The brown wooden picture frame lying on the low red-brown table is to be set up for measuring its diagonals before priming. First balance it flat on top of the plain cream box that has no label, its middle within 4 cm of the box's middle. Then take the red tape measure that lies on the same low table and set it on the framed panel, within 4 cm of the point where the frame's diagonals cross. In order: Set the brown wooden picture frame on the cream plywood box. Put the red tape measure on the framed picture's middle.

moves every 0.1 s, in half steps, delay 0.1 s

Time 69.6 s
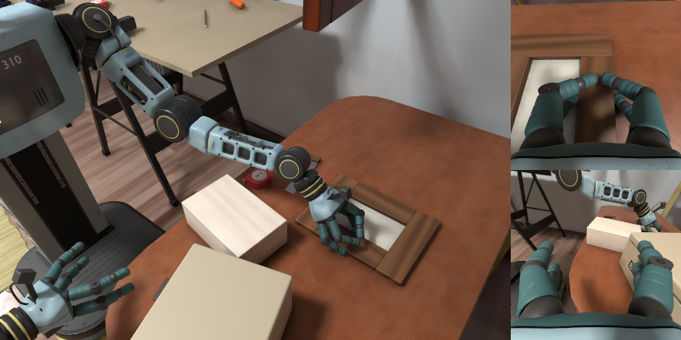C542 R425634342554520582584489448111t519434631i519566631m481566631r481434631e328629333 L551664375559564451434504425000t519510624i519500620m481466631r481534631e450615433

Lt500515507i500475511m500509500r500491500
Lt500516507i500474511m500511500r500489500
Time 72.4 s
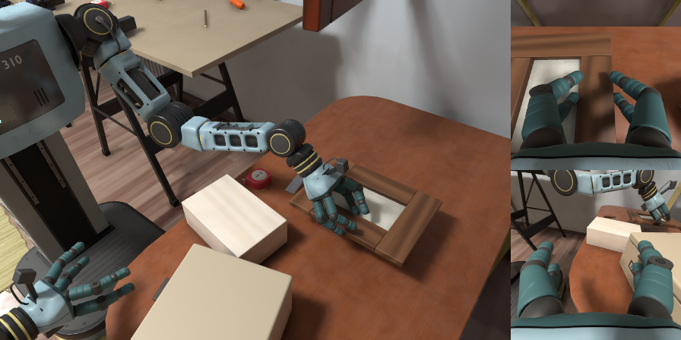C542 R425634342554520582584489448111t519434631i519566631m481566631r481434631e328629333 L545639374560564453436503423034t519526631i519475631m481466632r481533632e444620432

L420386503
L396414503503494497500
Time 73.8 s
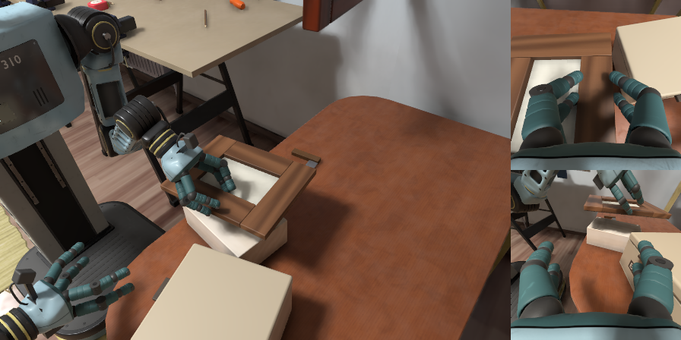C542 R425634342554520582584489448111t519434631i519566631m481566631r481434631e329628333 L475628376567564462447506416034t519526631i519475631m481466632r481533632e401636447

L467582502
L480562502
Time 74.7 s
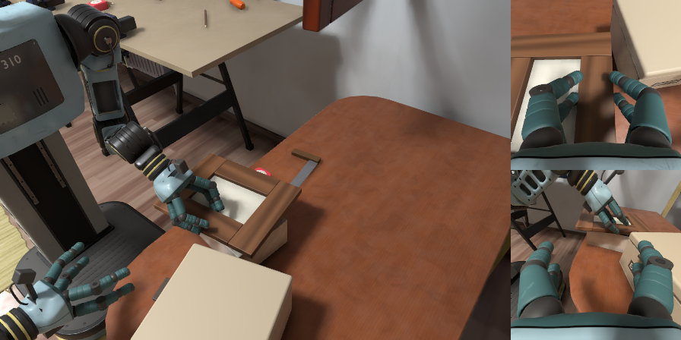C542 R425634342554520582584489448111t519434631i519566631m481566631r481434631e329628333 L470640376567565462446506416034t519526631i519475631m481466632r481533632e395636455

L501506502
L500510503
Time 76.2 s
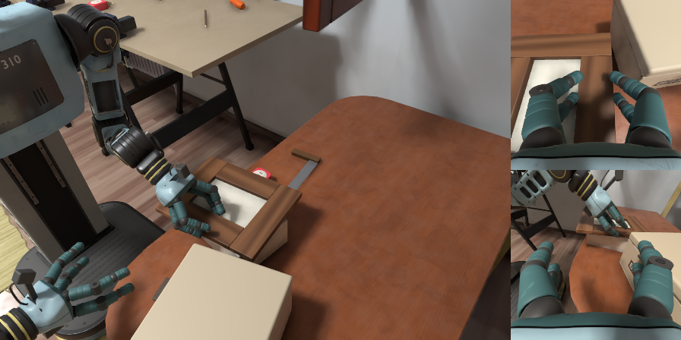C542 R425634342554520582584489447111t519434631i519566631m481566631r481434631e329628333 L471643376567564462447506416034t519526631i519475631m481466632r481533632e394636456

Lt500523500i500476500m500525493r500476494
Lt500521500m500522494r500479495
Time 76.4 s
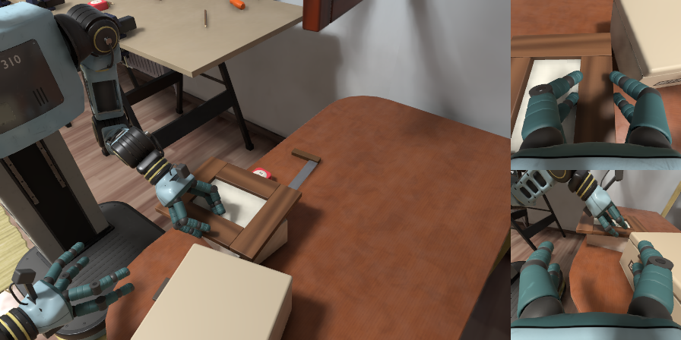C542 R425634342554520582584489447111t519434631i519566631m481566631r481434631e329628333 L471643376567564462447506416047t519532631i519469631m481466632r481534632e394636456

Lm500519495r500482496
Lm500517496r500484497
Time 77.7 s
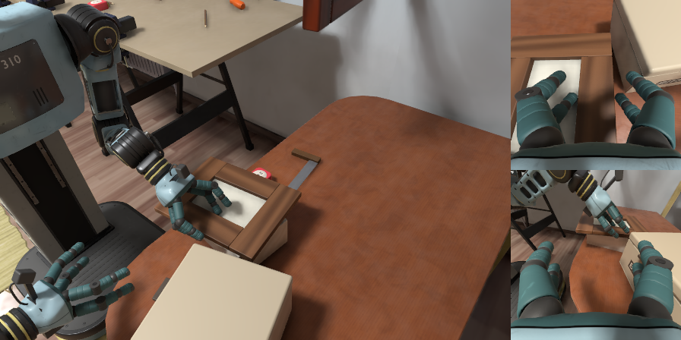C542 R425634342554520582584489447111t519434631i519566631m481566631r481434631e329628333 L471643376567564462447506416081t519549631i519451631m481461631r481540631e394636456

Lm500492500r500507500
hold
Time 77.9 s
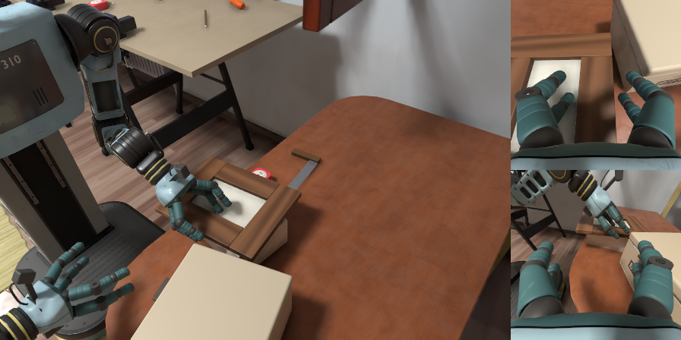C542 R425634342554520582584489447111t519434631i519566631m481566631r481434631e329628333 L471643376567564462447506416081t519549631i519451631m481455631r481546631e394636456

L498496501
L498494501
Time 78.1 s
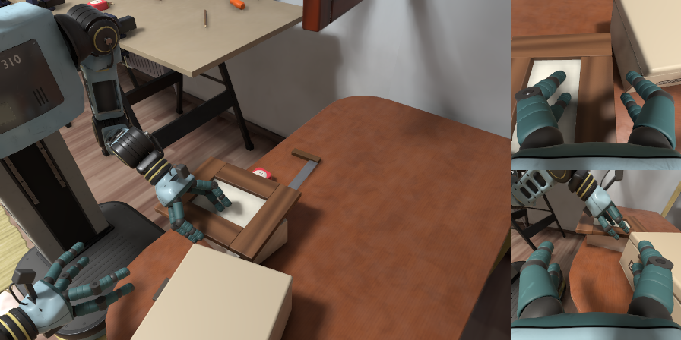C542 R425634342554520582584489447111t519434631i519566631m481566631r481434631e329628333 L471643376567564462447506416081t519549631i519451631m481452631r481548631e394636456

L500484503
L500472503
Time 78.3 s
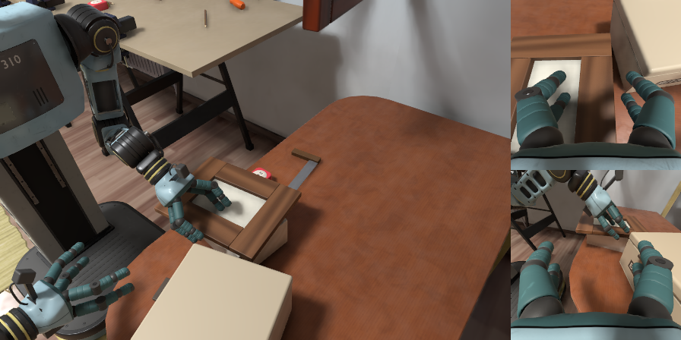C542 R425634342554520582584489448111t519434631i519566631m481566631r481434631e329628333 L470643376567564462447506416081t519549631i519451631m481452631r481548631e394636455

L500458503
L500448500
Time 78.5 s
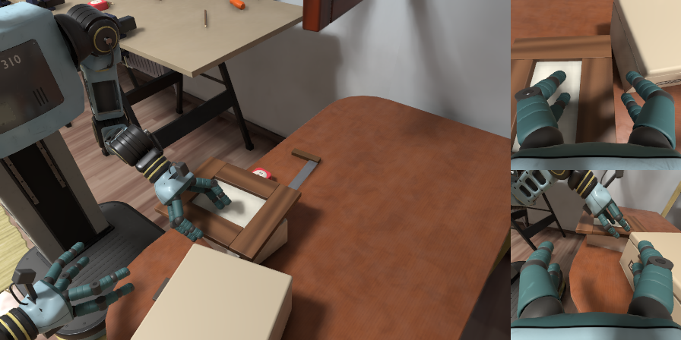C542 R425634342554520582584489448111t519434631i519566631m481566631r481434631e329628333 L471640376567564462447506416081t519549631i519451631m481452631r481548631e395636454

L500452500
L498468501
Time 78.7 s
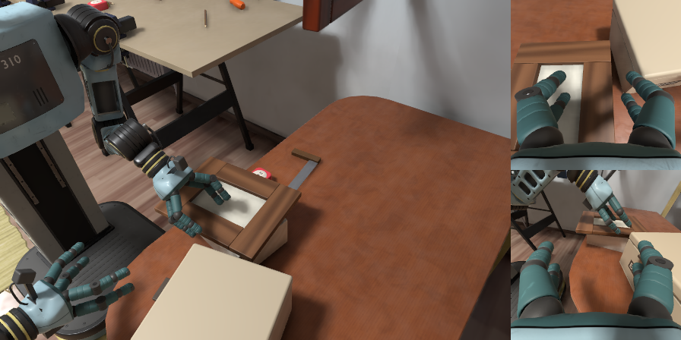C542 R425634342554520582584489448111t519434631i519566631m481566631r481434631e329628333 L471636376567564462447506416081t519549631i519451631m481452631r481548631e395636452

hold
hold
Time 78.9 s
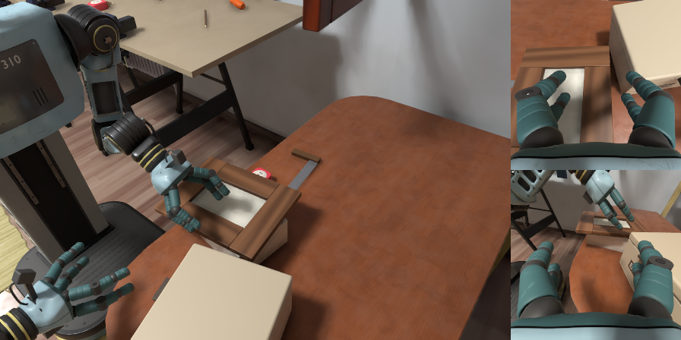C542 R425634342554520582584489448111t519434631i519566631m481566631r481434631e329628333 L470633376567564462446506416081t519549631i519451631m481452631r481548631e396636451

hold
hold
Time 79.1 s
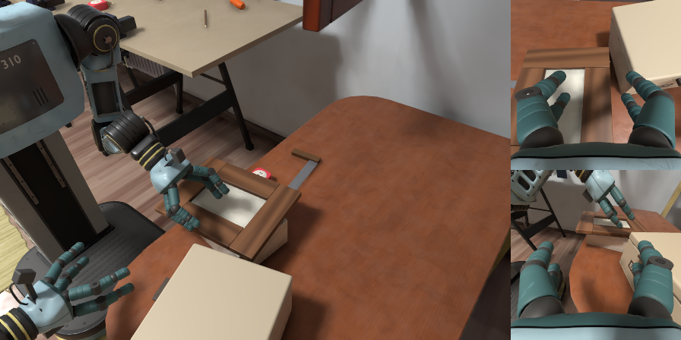C542 R425634342554520582584489448111t519434631i519566631m481566631r481434631e329628333 L470633376567564462447506416081t519549631i519451631m481452631r481548631e396636451

R498496501 L500498500
R498488501e500488500 L500490500e507490502
R498476501e500476500 L500476503e507478502
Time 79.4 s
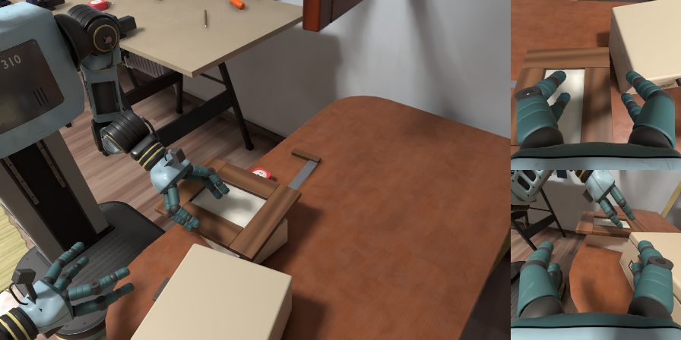C542 R425634342554520582584489448111t519434631i519566631m481566631r481434631e328628333 L470633376567564462447506416081t519549631i519451631m481452631r481548631e396635451

R501462502e503460500 L500462503e505462503
R500448503e502452499 L500448503e503452497
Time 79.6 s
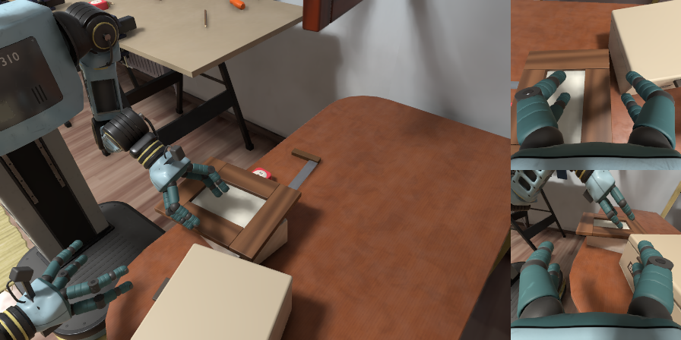C542 R425631342554520582584489448111t519434631i519566631m481566631r481434631e328625333 L471630376567564462447506416081t519549631i519451631m481452631r481548631e396633451

R500436503e502446499 L498436501e503448492
R498434501e500446497 L498436501e503446492
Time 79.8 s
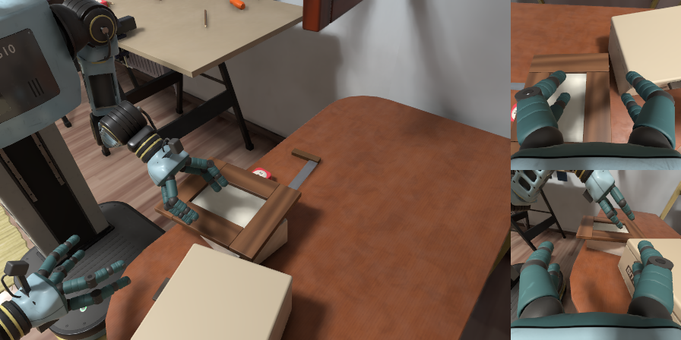C542 R425626342554520582584489448111t519434631i519566631m481566631r481434631e328621333 L471625376567564463447506416081t519549631i519451631m481452631r481548631e397628451

R500440500e502446499 L498440501e502446493
R500444500e502446499 L500444500e502446496
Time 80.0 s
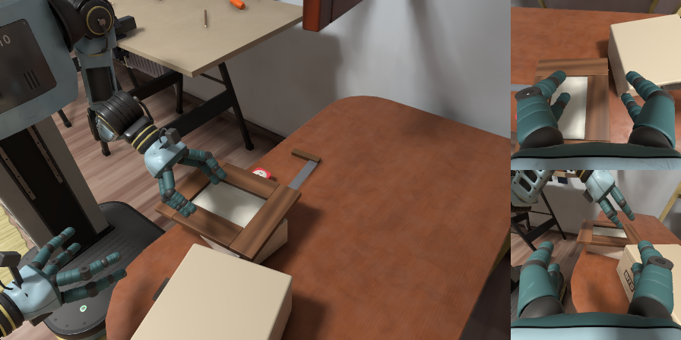C542 R425621342554520582584489448111t519434631i519566631m481566631r481434631e328616332 L470620376567564462447506416081t519549631i519451631m481452631r481548631e397624450

R500446503e500446500 L501444502e500446497
R500448503e501446502 L500448503e500446500
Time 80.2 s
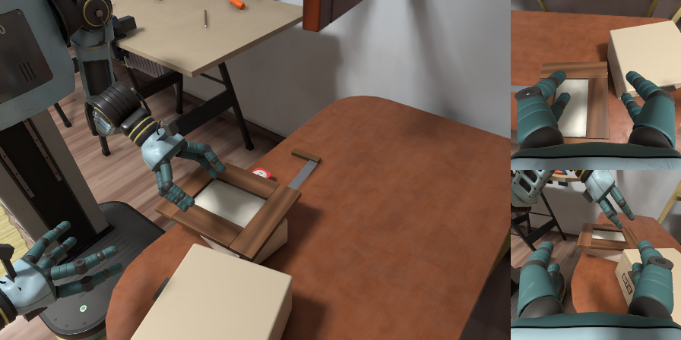C542 R425616342554520582584489448111t519434631i519566631m481566631r481434631e328612332 L471615376567564462447506416081t519549631i519451631m481452631r481548631e397619450

R500448503e501446502 L500448503e500446500
R498446501e501446502 L498446501e500446500
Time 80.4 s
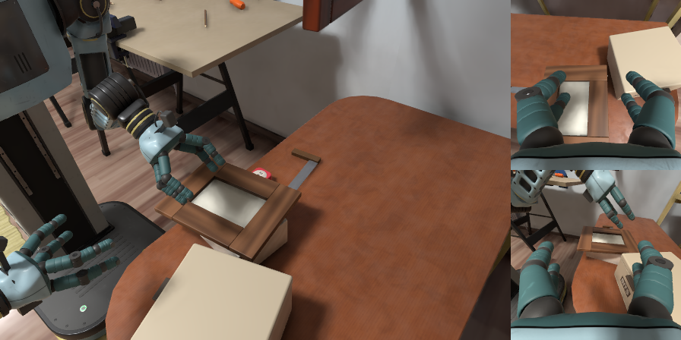C542 R425612342554520582584489448111t519434631i519566631m481566631r481434631e329607333 L471611376567564462447506416081t519549631i519451631m481452631r481548631e397615450

R498444501e500446500 L498444501e502446499
R498444501e500446500 L498444501e502446499
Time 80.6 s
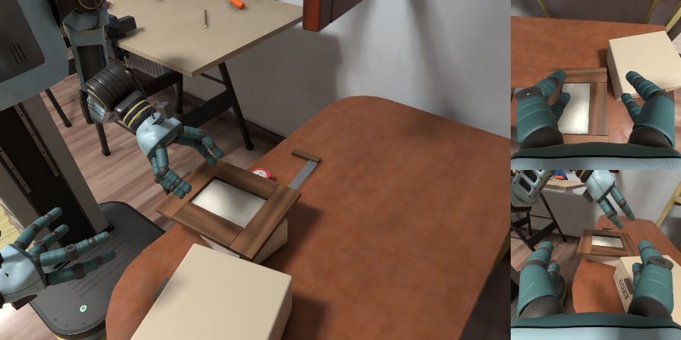C542 R425607342554520582584489448111t519434631i519566631m481566631r481434631e329603333 L470606376567564462447506416081t519549631i519451631m481452631r481548631e397610450

R498446501e502446499 L500446503e502446499
R500446503e502446499 L500446503e502446499
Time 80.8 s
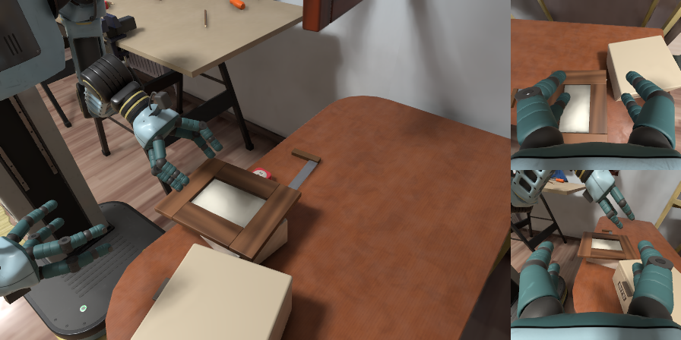C542 R425603342554520582584489448111t519434631i519566631m481566631r481434631e328598333 L470601376567564462447506416081t519549631i519451631m481452631r481548631e397606450

R500446503e502446499 L500448503e502446499
R500446503e502446499 L498448501e502446499
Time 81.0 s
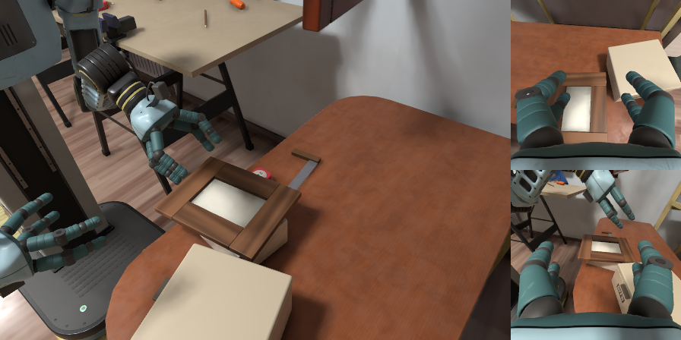C542 R425598342554520582584489448111t519434631i519566631m481566631r481434631e328594332 L471597376567564462447506416081t519549631i519451631m481452631r481548631e397601450

R498448501e501448502 L498448501e502446499
R498450501e501448502 L498450501e501448502
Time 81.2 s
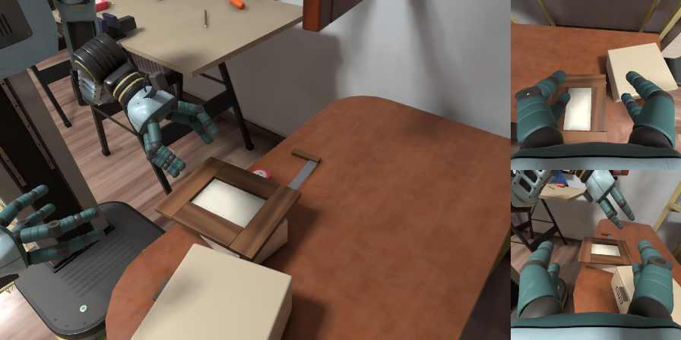C542 R425594342554520582584489448111t519434631i519566631m481566631r481434631e328589332 L470593376567564462447506416081t519549631i519451631m481452631r481548631e397597450

R498460501e503450503 L500458503e500448506
R500470503e501460502 L500472503e500460506
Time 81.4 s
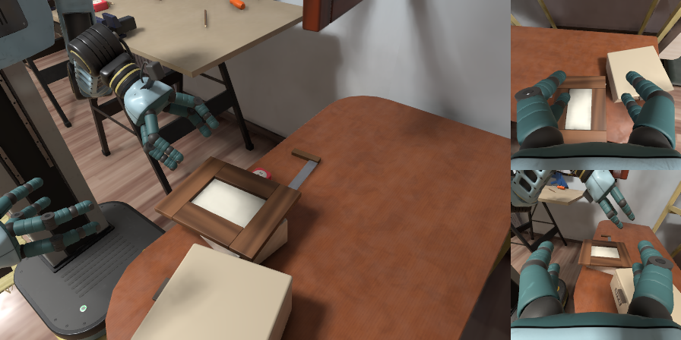C542 R425590342554520582584489448111t519434631i519566631m481566631r481434631e328585333 L470589376567564462447506416081t519549631i519451631m481452631r481548631e397593451

Le498476504
hold
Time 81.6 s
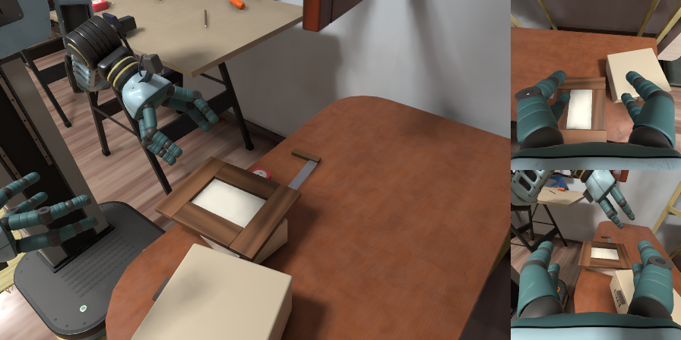C542 R425588342554520582584489448111t519434631i519566631m481566631r481434631e328582333 L471587376567564462447506416081t519549631i519451631m481452631r481548631e396590451

R500498500
hold
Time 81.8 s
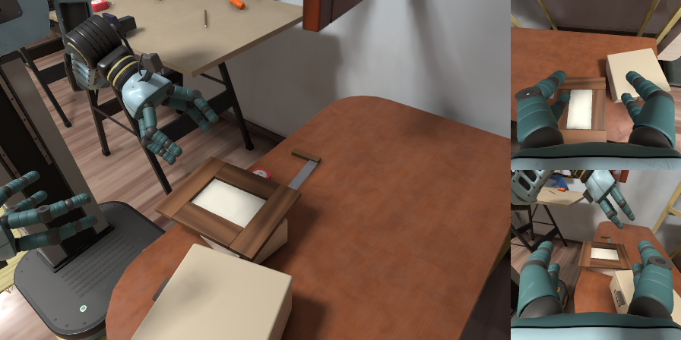C542 R425588342554520582584489447111t519434631i519566631m481566631r481434631e328582333 L471587376567564462447506416081t519549631i519451631m481452631r481548631e396590451

hold
hold
L502510511502508499500t500499500i500501500
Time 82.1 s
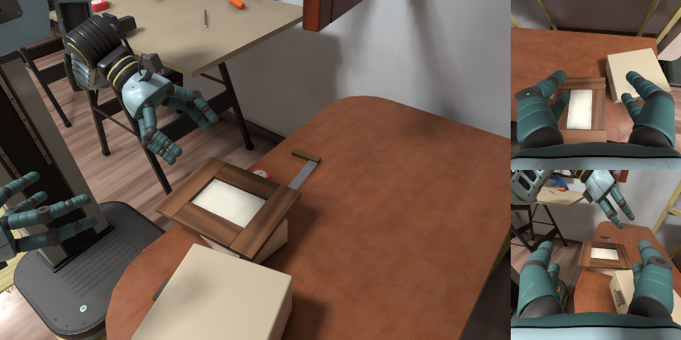C542 R425588342554520582584489448111t519434631i519566631m481566631r481434631e329582333 L471587376567564462447506416081t519549631i519451631m481452631r481548631e396590451

L504524523503516497500
L509548540506528495500
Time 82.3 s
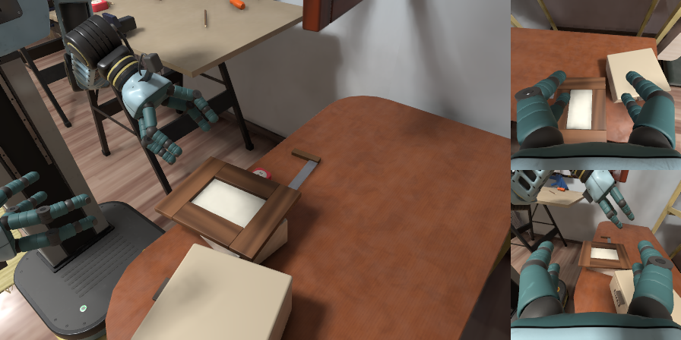C542 R425588341554520582584489448111t519434631i519566631m481566631r481434631e329582333 L471588376566564461445507417081t519549631i519452631m481452631r481548631e396590454

L512564553506538492500
L519576564509544492500
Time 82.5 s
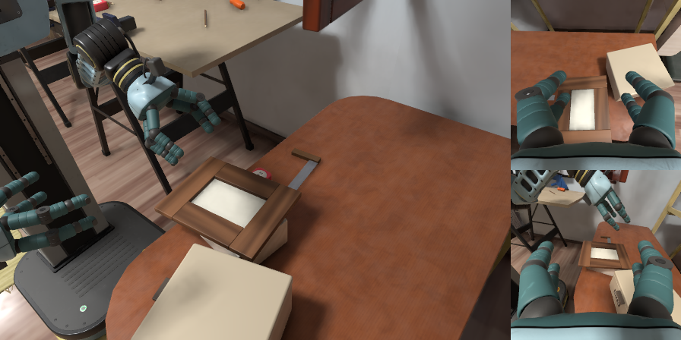C542 R425588341554520582584489448111t519434631i519566631m481566631r481434631e329582333 L471592379564564457438509422080t519548631i519452631m481452631r481548631e397590463

L523578568511546491500e545474636
R500498503 L528574571513546491500
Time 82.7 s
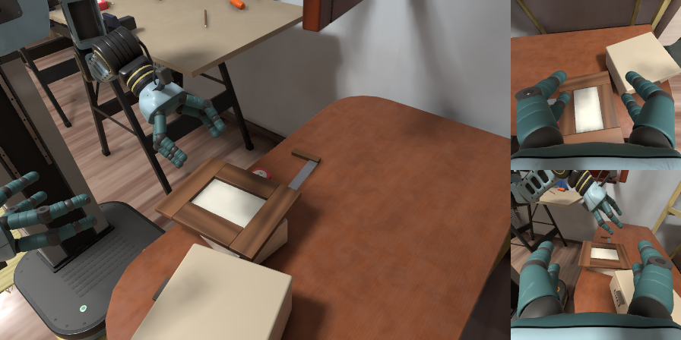C542 R425588342554520582584489448111t519434631i519566631m481566631r481434631e329582333 L473599385559564451429513431080t519548631i519452631m481452631r481548631e400588474

L534572572515546492500
L538566573516546494500
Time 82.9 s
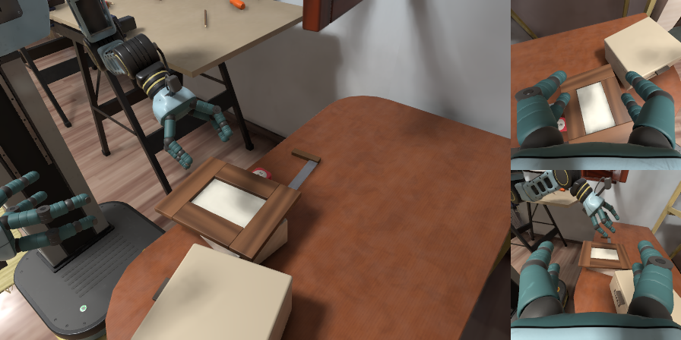C542 R425588342554520582584489448111t519434631i519566631m481566631r481434631e329582333 L475606390554564445421518442080t519548631i519452631m481452631r481548631e405584485

L542562572519544494500
L545558572521544497500
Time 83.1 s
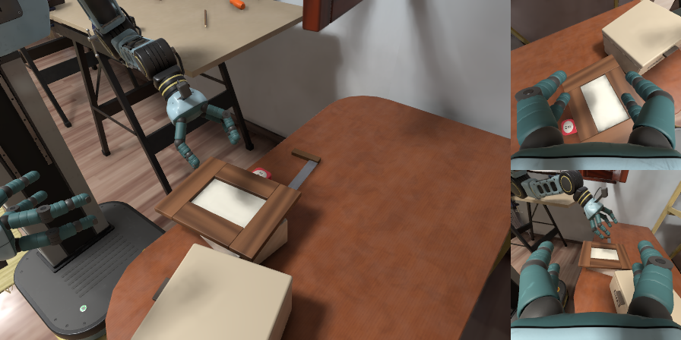C542 R425588342554520582584489447111t519434631i519566631m481566631r481434631e329582333 L478612396547566442414522454080t519548631i519452631m481452631r481548631e412579494

L546556571523544499500
L548554572523544501500
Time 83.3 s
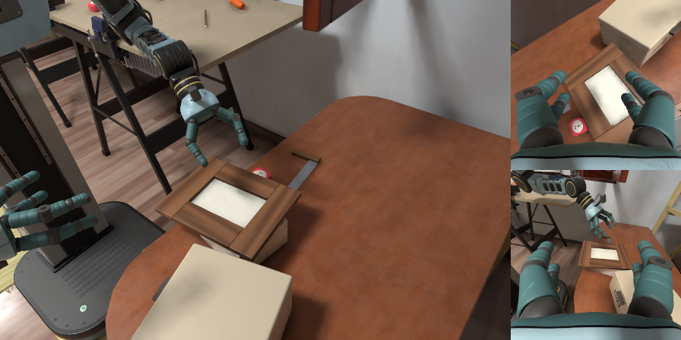C542 R425588342554520582584489447111t519434631i519566631m481566631r481434631e329582333 L482617402541569440409525467080t519548631i519452631m481452631r481548631e420573501

L548552572523542501500
L546552571524542503500
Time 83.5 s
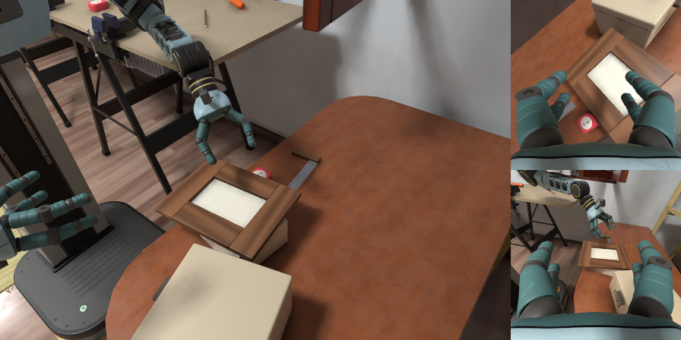C542 R425588342554520582584489447111t519434631i519566631m481566631r481434631e329582333 L485622408532573440405527481080t519548631i519452631m481452631r481548631e429565505

L546554571524542506500
L545556569524542509500
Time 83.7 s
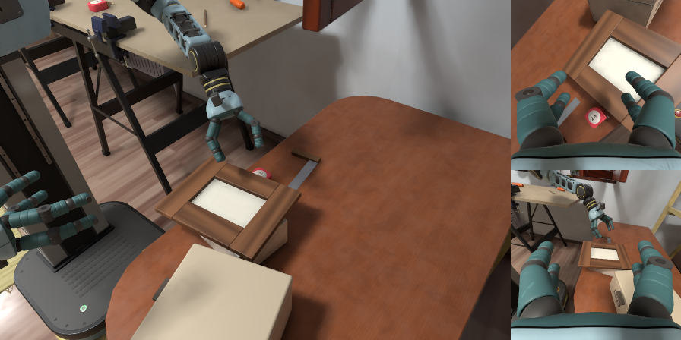C542 R425588342554520582584489447111t519434631i519566631m481566631r481434631e329582333 L489626414525577442404527495080t519548631i519452631m481452631r481548631e437558506

L542556569522542510500
L537556566521542511500
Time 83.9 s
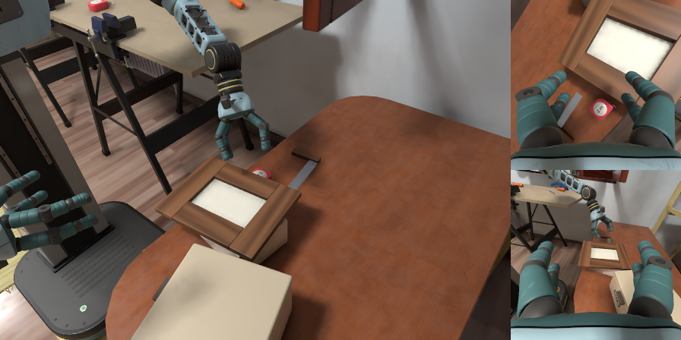C542 R425588342554520582584489447111t519434631i519566631m481566631r481434631e328582333 L493632420516582445403524508080t519548631i519452631m481452631r481548631e441556505

L532558560518544514500
L523564547516544515500
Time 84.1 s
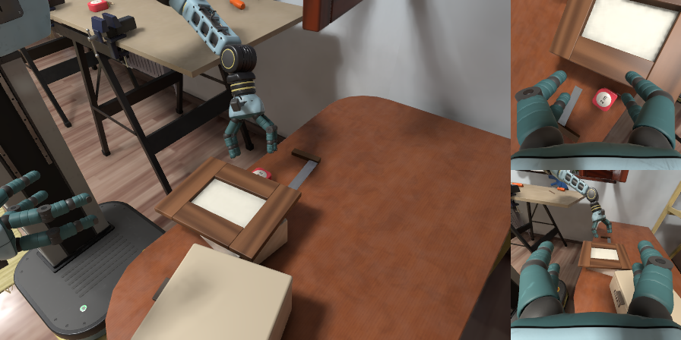C542 R425588342554520582584489447111t519434631i519566631m481566631r481434631e328582333 L496637426506585448404520521080t519548631i519452631m481452631r481548631e444558502

L511572530515544517500
L497574508515544517500
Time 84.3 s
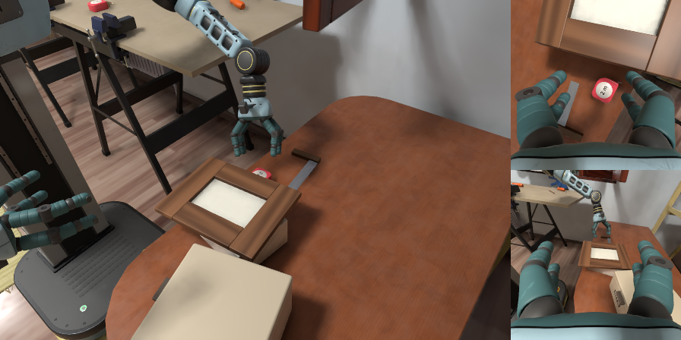C542 R425588342554520582584489447111t519434631i519566631m481566631r481434631e328582333 L498642430495587452407514534080t519548631i519452631m481452631r481548631e446562496

L488572489516542515500
L483560480515534514500
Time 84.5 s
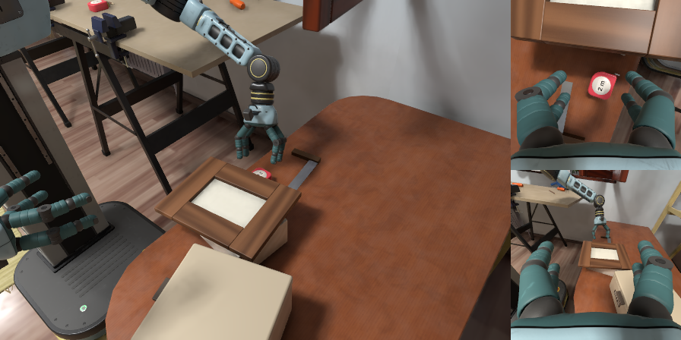C542 R425588342554520582584489447111t519434631i519566631m481566631r481434631e328582333 L498649431485589456412508546080t519548631i519452631m481452631r481548631e448566488

L484544479511526509500
L488524486507516505500
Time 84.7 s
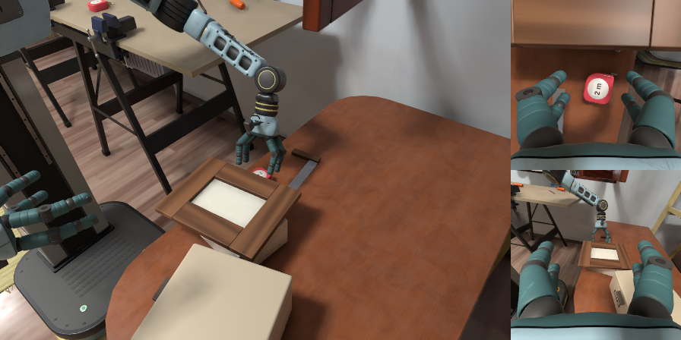C542 R425588342554520582584489447111t519434631i519566631m481566631r481434631e328582333 L496654429477589462417502555080t519548631i519452631m481452631r481548631e450568481

hold
hold
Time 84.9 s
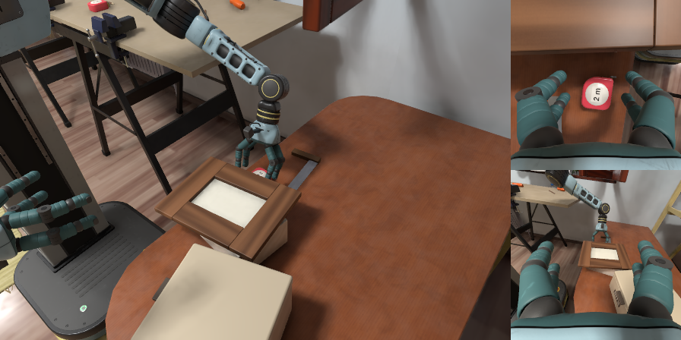C542 R425588342554520582584489447111t519434631i519566631m481566631r481434631e328582333 L495656428474590464419500559080t519548631i519452631m481452631r481548631e451569479

hold
hold
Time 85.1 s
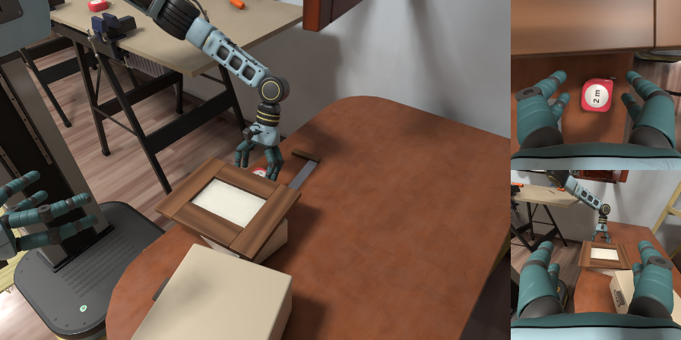C542 R425588342554520582584489448111t519434631i519566631m481566631r481434631e328582333 L495656428474590465420500559080t519548631i519452631m481452631r481548631e451569479

L497512500t500497500i500504500m500503500r500497500
L496526501500502500500t500489500i500516500m500515500r500485500
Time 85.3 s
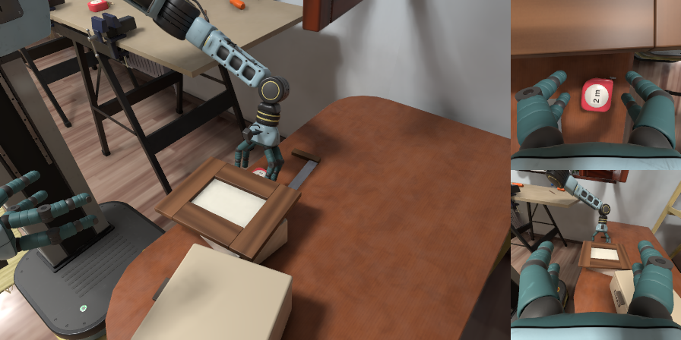C542 R425588342554520582584489448111t519434631i519566631m481566631r481434631e328582333 L495657428474590465420500559079t519548631i519453631m481452631r481548631e451569478

L494538500500504500500t500496500i500506500m500505500r500495500
L494538500t500488500i500518499m500518499r500482499
